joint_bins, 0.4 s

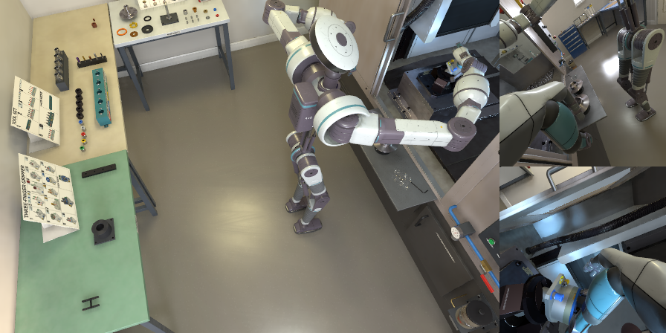R joints 93 26 -89 78 108 -22 -59, 863 112 383, 60 31 -74, -1 93 37, 119, tips 21 -14 152, 30 130 153, 6 130 155. L joints 112 97 -121 122 116 -63 -73, 368 419 195, 1 1 -100, -6 100 1, 19, tips 22 -31 153, 22 -85 155, 9 -55 93. Torso joints 571. Base. Camera -615 -1071 1805, 11 52 -84, 96 -28 -5

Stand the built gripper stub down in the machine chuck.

120 118 132 111 138 125 110 255 128 128 128 128 128 128 128 128 128 128 128 128 128 128 128 128 41 128 128 128 128 128 128 128 128 128 128 128 128 128
